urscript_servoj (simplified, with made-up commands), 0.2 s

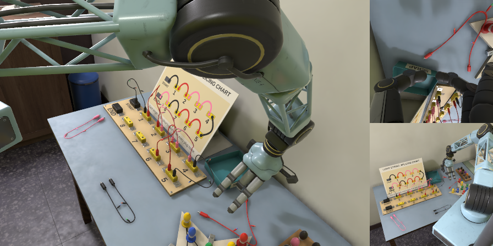R joints 67 74 36 80 141 -46 -6, 607 -486 85, 3 19 -98, -96 27 2, 18, tips 0 -22 158, 30 124 158, 0 19 160, -30 125 157. Torso joints 706. Base. Camera -15 -559 751, 70 36 -61, 52 -85 9
servoj([1.1768, 1.2936, 0.6333, 1.3991, 2.4635, -0.7955, -0.1083])
rq_move(225)
set_thumb([0.000, -0.022, 0.158])
set_index([0.030, 0.124, 0.158])
set_middle([0.000, 0.019, 0.160])
set_ring([-0.030, 0.125, 0.157])
set_torso([0.706])
set_base([0.000, 0.000, 0.0000])

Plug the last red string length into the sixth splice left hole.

servoj([1.1710, 1.3084, 0.6357, 1.3708, 2.4798, -0.8285, 0.1170])
set_thumb([0.000, -0.022, 0.159])
set_index([0.030, 0.125, 0.157])
set_ring([-0.030, 0.124, 0.156])
set_torso([0.708])
